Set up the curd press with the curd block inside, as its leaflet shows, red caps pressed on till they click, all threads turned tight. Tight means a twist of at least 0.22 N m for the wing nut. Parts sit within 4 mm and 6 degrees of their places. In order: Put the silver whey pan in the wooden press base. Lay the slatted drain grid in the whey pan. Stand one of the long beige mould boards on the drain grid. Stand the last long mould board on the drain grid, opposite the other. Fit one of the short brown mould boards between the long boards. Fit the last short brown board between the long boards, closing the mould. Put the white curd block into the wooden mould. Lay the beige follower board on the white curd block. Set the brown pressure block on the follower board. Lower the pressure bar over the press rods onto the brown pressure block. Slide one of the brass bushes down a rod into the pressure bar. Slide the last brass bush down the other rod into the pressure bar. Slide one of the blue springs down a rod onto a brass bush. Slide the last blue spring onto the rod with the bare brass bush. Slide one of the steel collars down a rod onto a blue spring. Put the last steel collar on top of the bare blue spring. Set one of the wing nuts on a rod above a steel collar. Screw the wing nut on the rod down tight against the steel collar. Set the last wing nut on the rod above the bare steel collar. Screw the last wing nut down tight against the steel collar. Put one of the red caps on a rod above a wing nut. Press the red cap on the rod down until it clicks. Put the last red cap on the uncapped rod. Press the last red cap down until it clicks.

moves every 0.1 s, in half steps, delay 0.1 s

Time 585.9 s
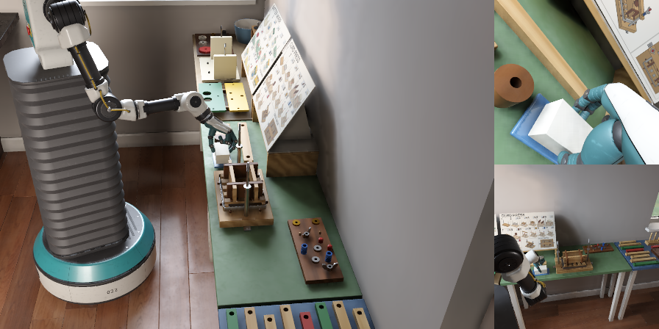C535 R483786691504597474599500514050t515514624i524579625m507578625r490540566l479539559e380737681

Rt500511499i499496500m500497499r500500497l500500498
Rt500514499i499494500m500495499
Rt501513498r500500497l501500497
Rt501513498i499494499m500494499r500500497
Ri499493499l501501498
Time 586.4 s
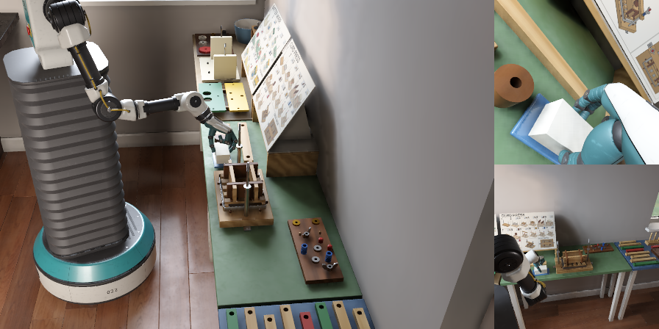C535 R483786691504597474599500514048t515516624i524579626m507579625r490540563l479539557e380737681

Rr500500497l500500498
Rr500500497l500500498
R498494500l500500498
R496478496r500501497l500501498
R491458489l500501498
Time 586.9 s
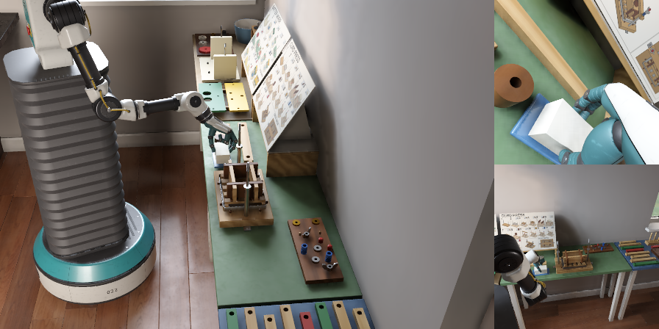C535 R483786691504597474599500514048t515516624i524579626m507579625r490540559l479540554e380737681

R480438465
R468430442r499501499l500501499
R466426422498502500500l500501499
R472426416r500501499
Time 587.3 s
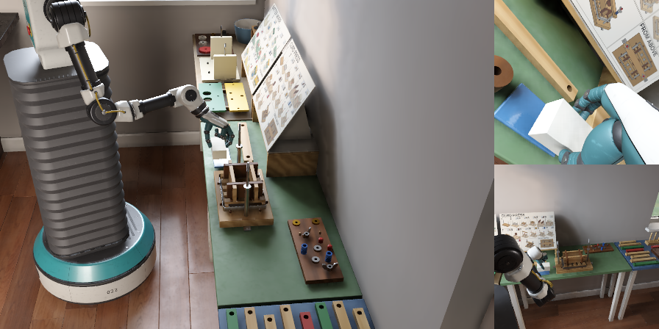C535 R479774683504596474599500514048t515516624i524579626m507578625r490541557l478541552e377735671

R486430411498502500500r500502499
R498432408
R509438405496500500500
R521444404
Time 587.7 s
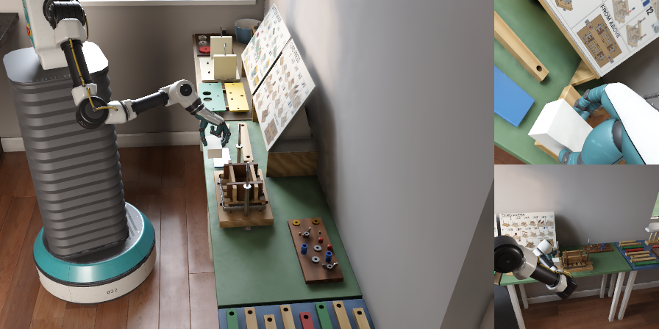C535 R477760662504596472599500513048t515516624i524579626m507578625r490543556l478542551e378716639

R535454405498502500500
R546462407498502500500
R558476410498502500500
R568486413496502500500
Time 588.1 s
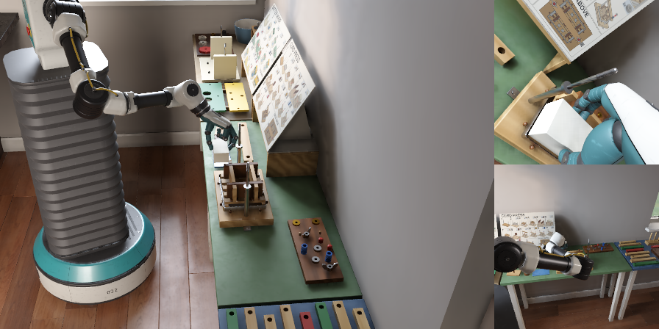C535 R485754645503596471599500512048t515516624i524579626m507578625r490543556l478542551e383700627

R573498425
R572506437
R557512458498500498500
R538510475
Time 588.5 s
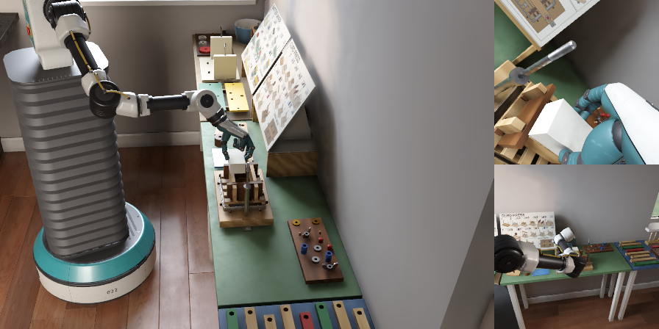C535 R500754629503595470599500511048t515516624i524579626m507578625r490543556l478542551e394705638

R517506491
R504498500
hold
hold
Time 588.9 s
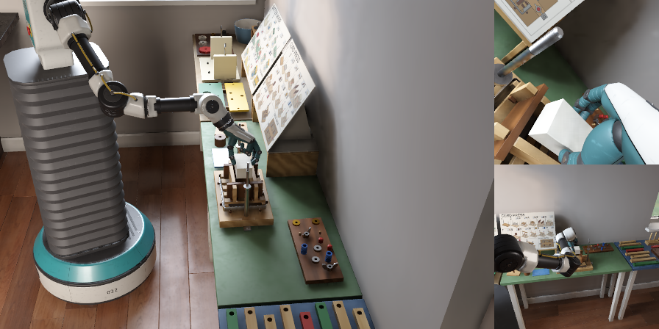C535 R503756627503595470599500511047t515516624i524579626m507578625r490543556l478542551e397707641

R498496502
hold
hold
hold
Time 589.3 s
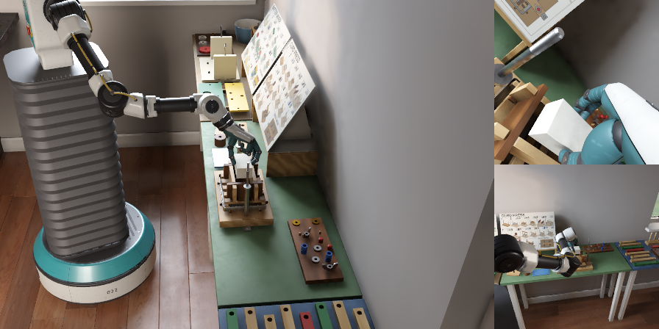C535 R503756627503595470599500511047t515516624i524579626m507578625r490543556l478542551e397707642

R496498502
R496502502502500498500
R496504502504498498500
R498504500
R498504500
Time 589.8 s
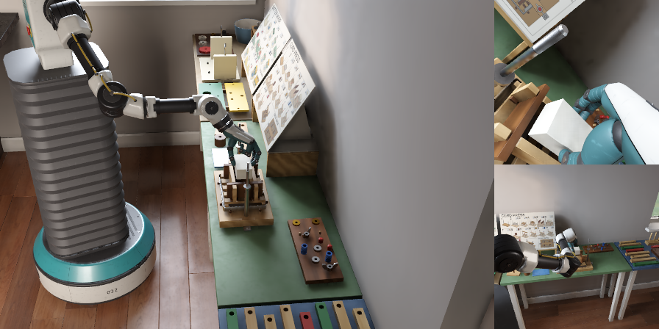C535 R503757628505596471599499512047t515516624i524579626m507578625r490543556l478542551e396707641

R498506502
R498506504
R498504502
R496504502
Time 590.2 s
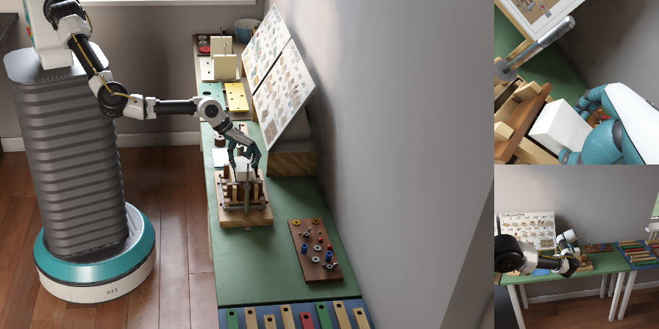C535 R503759628505596471599499512047t515516624i524579626m507578625r490543556l478542551e397708643

R496502500
hold
hold
hold
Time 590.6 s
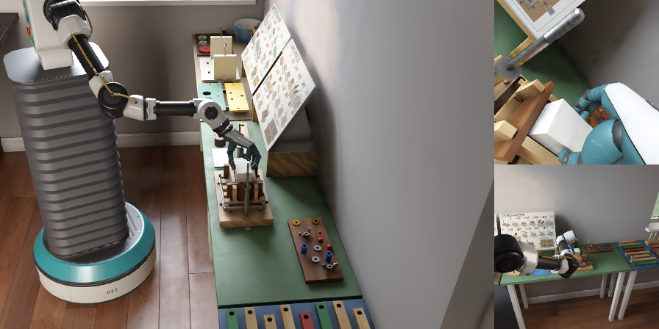C535 R503761627505596471599499512047t515516624i524579626m507578625r490543556l478542551e397709643

R498500502
R498508502
R498510504
R496510502
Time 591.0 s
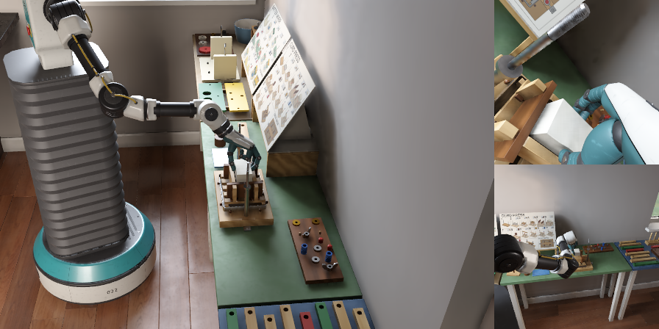C535 R503762627505596471599499512047t515516624i524579626m507578625r490543556l478542551e397710644

R496504502t500507499i500497499m500498499r500499502l500500501
Rt500497500i500503500m500504500r500499504l501498505
Rt500491500i500508500m500508500r500497507
Rt500490500i500508500m500508500r500498508l501498506
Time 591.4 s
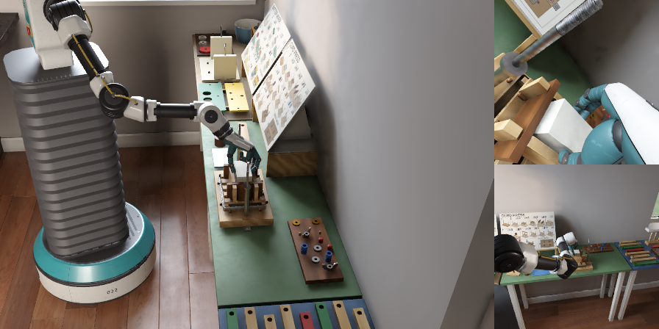C535 R503763627505596471599499512053t515514624i524582625m507582625r490541560l479540555e397710645

Rr500499505l500499504
Rt500497500i500502500r500500502l500500503
Rr500500502
Rr500500501
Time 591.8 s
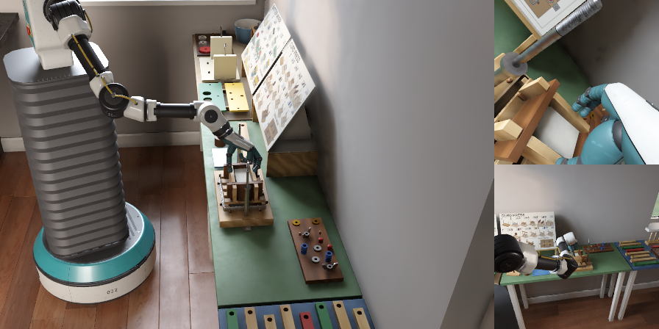C535 R503763627505596471599499512067t515506624i524588625m507587625r490540565l479539559e397710645

hold
hold
R498494502504500502500t500505500i500495500m500495500
R500494502508500501500
R500494500512500501500t500505500i500495500m500495500
